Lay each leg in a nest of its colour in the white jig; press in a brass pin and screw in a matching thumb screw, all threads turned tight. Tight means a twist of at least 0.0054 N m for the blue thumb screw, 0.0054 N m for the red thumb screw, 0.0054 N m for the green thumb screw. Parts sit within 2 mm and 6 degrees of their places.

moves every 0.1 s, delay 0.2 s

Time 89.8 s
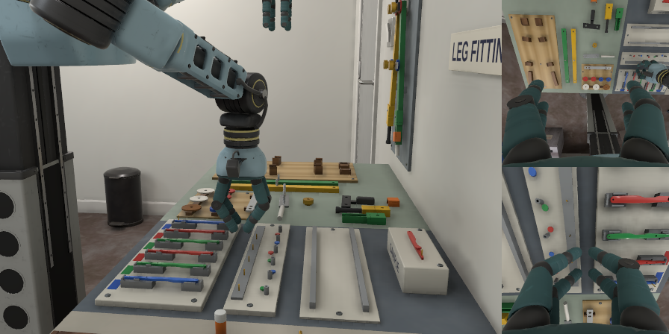C513 R497573443499600500401499513008t519488631i519512631m481512631r481487632e453486390 L513484520500600500488500401112t519566631i519434631m481434631r481566631e482443589

hold
R499502500
hold
hold
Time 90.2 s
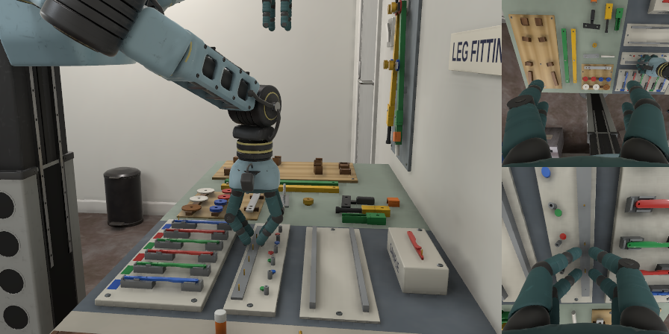C513 R499576442499600500401499513008t519488631i519512631m481512631r481487632e454487391 L512484520500600500488500401112t519566631i519434631m481434631r481566631e482443589

hold
R499501501
R499502501
hold
hold
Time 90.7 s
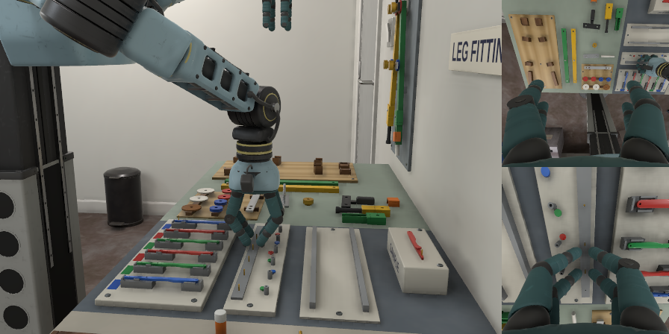C513 R499577442500600500401500513008t519488631i519512631m481512631r481487632e454487391 L512484520500600500488500401112t519566631i519434631m481434631r481566631e482443589

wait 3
Rt500504501i500494500m500495500r500506500
hold
Rt500505500i500494500m500495500r500506500
Rt500504499i500497499
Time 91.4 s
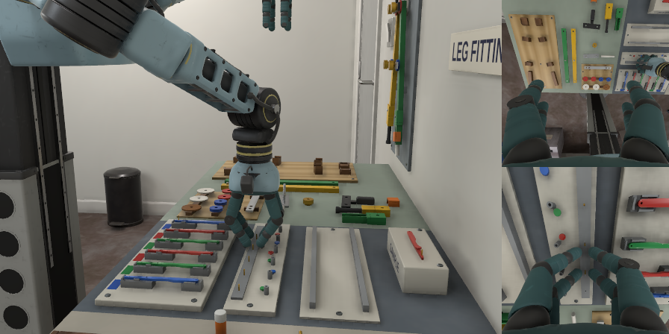C513 R499577442500600500401500513004t519489631i519510631m481510631r481489632e454487391 L512484520500600500488500401112t519566631i519434631m481434631r481566631e482443589

Ri500496498m500496498r500504498
hold
hold
hold
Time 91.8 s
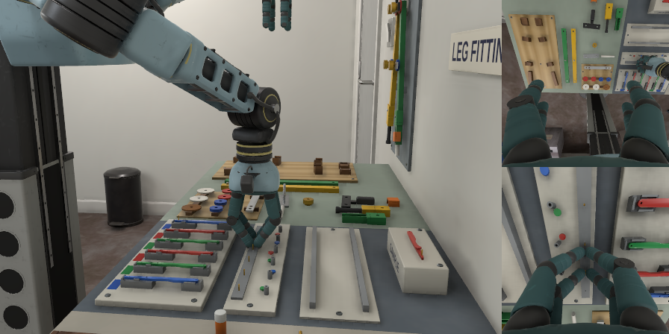C513 R499577442500600500401500513000t519492631i519507631m481508631r481492632e454487391 L512484520500600500488500401112t519566631i519434631m481434631r481566631e482443589

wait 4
R499499501e503496501 L499499500
R499497501e503494501 L499497500
R499495501 L499495500
hold
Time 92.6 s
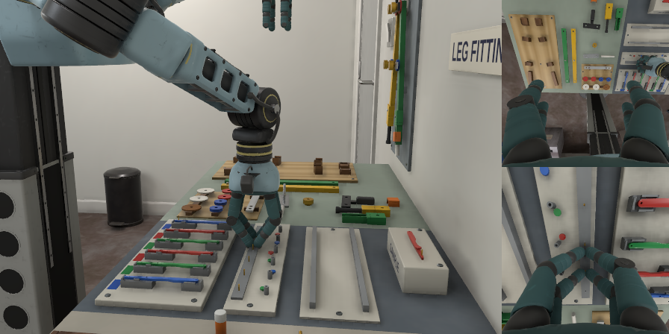C513 R499577442500600500401500513000t519492631i519507631m481507631r481492631e454486391 L513484520500600500488500401112t519566631i519434631m481434631r481566631e482443589

R499498500t500502499
hold
hold
R499498500
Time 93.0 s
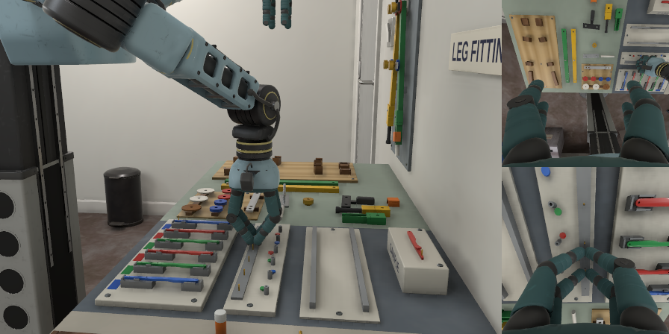C513 R499576442500600500401500513000t519493631i519506631m481507631r481492631e454486391 L513483520500600500488500401112t519566631i519434631m481434631r481566631e482442589

R495492501500501500500
R489485502500504500500
R473482504500511500500
R455484506500518500500
R440489508500523500500
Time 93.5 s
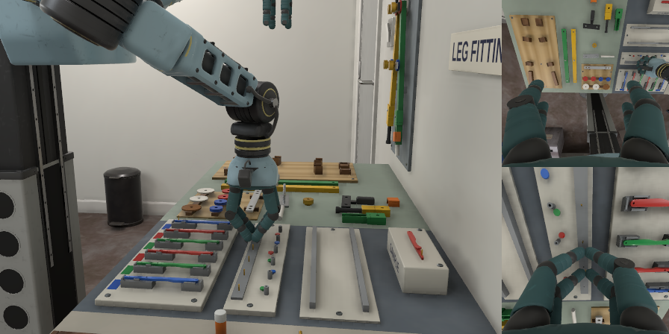C513 R497573443500600500401500516000t519493631i519506631m481507631r481492631e452484389 L513483519500600500488500401112t519566631i519434631m481434631r481566631e482442589

R433493510500526500500
R434498510500526501500
R440502510500524501500
R453506508500519501500
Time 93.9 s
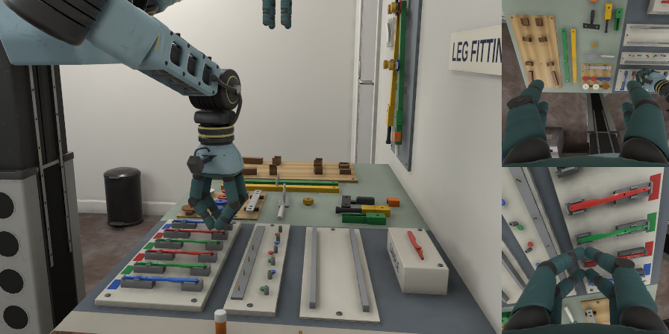C513 R478569445501600500409501541000t519493631i519506631m481507631r481492631e443484383 L512483519500600500488500401112t519566631i519434631m481434631r481566631e482442589

R467509506500513501500
R481507504
R491504502500503500500
R497501501500501500500
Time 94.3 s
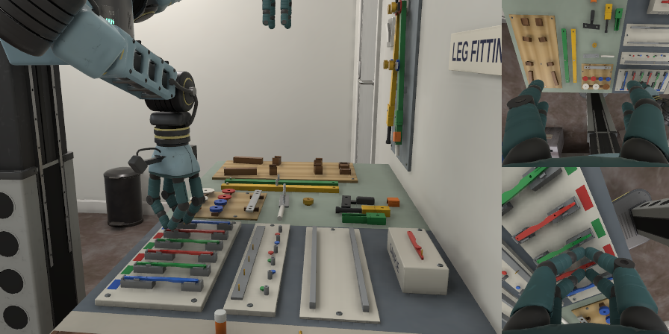C513 R462572447500600500420500560000t519493631i519506631m481507631r481492631e439487381 L513483519500600500488500401112t519566631i519434631m481434631r481566631e482442588

hold
R499500500
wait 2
R498501500
R498502501
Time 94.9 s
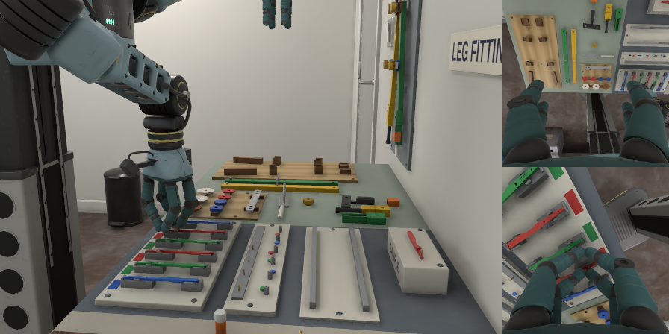C513 R462572447500600500421500561000t519493631i519506631m481507631r481492631e438487381 L513483519500600500488500401112t519566631i519434631m481434631r481566631e482442588

R498502501e503498501
R498502501
R498501501
R498501501
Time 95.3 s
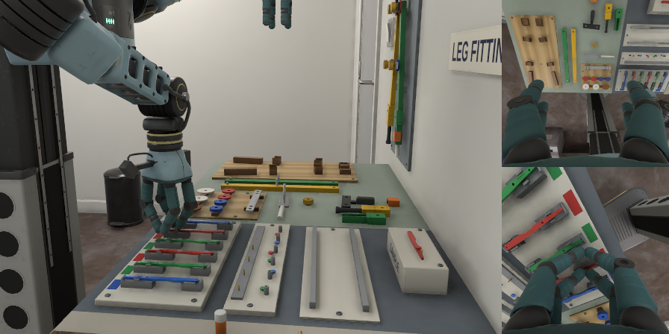C513 R461573448500600500421500561000t519493631i519506631m481507631r481492631e439487382 L513483519500600500488500401112t519566631i519434631m481434631r481566631e482442588

R498500501
R497500502
hold
R497500502
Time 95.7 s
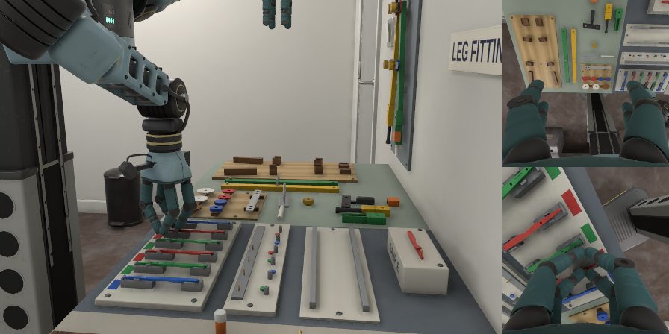C513 R461573448500600500421500561000t519493631i519506631m481507631r481492631e439487382 L513483519500600500488500401112t519566631i519434631m481434631r481566631e482442588

hold
R498500501500499500500
R498500500500493500500
R499500500500486500500
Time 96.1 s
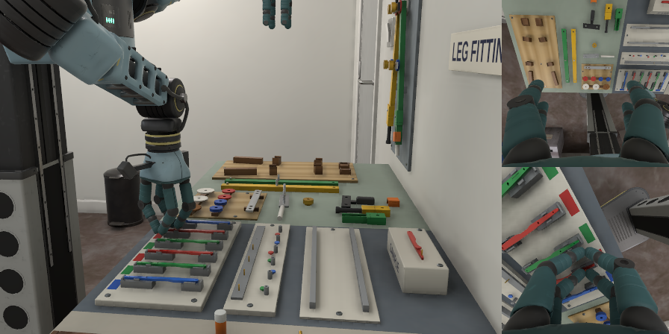C513 R460573448500600500421500561000t519493631i519506631m481507631r481492631e439487382 L513483519500600500488500401112t519566631i519434631m481434631r481566631e482442588

R500500499500481500500
R501500499500479500500
R501500498500478500500
R500500499500478500500
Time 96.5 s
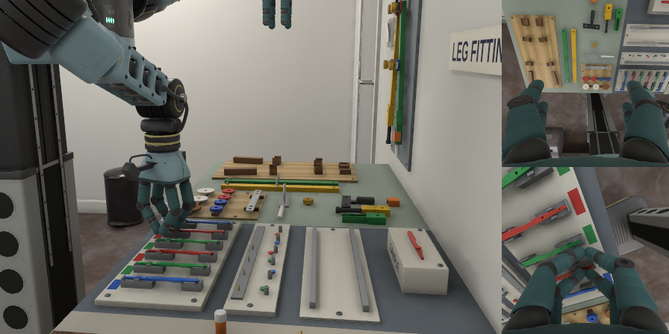C513 R460573448500600500411500545000t519493631i519506631m481507631r481492631e439487382 L513483519500600500488500401112t519566631i519434631m481434631r481566631e482442588

R500500499500478500500
R500500499500479500500
R500500500500485500500
R499500500
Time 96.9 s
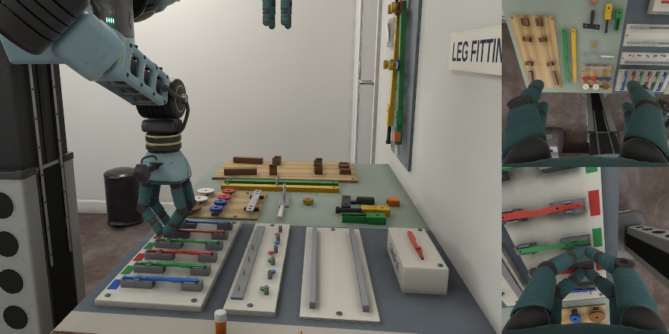C513 R461574447500600500402500518000t519493631i519506631m481507631r481492631e440485382 L513483519500600500488500401112t519566631i519434631m481434631r481566631e482442588

hold
R498499500
hold
R497500501
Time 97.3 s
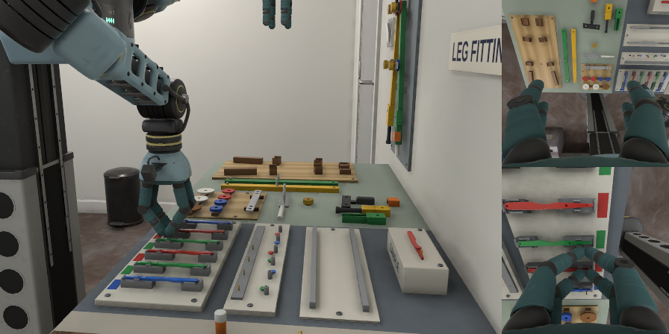C513 R461574447499600500401499513000t519493631i519506631m481507631r481492631e440485382 L513483519500600500488500401112t519566631i519434631m481434631r481566631e482442588

hold
hold
R498500500
hold
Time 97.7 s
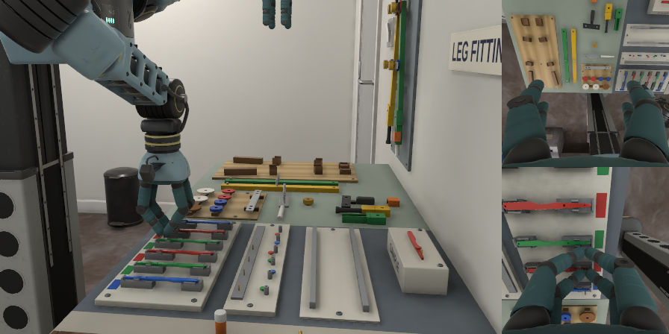C513 R460574447499600500401499513000t519493631i519506631m481507631r481492631e440485382 L513483519500600500488500401112t519566631i519434631m481434631r481566631e482442588

R498500500
hold
R498499501
hold
